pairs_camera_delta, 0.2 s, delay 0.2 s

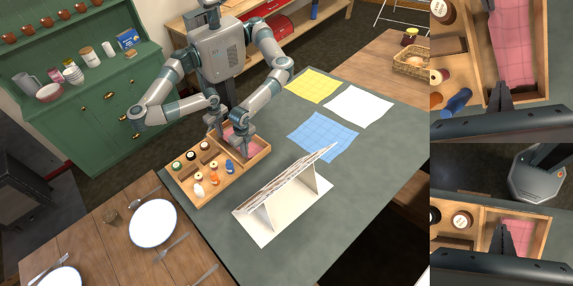R 31 -51 1289, 19 63 75, 78 -57 28, 3. L 150 53 1169, 19 63 75, 78 -57 28, 3. Base. Camera 985, -19 -64 -75

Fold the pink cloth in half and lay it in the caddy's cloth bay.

R: position x=-8 y=+19 z=+9 rotation rx=+0.0 ry=+0.0 rz=+0.1 grip=+1 | L: position x=-7 y=+19 z=+9 rotation rx=-0.3 ry=+0.1 rz=+0.0 grip=+1 | base forward=+0 left=+0 turn_left=+0.0
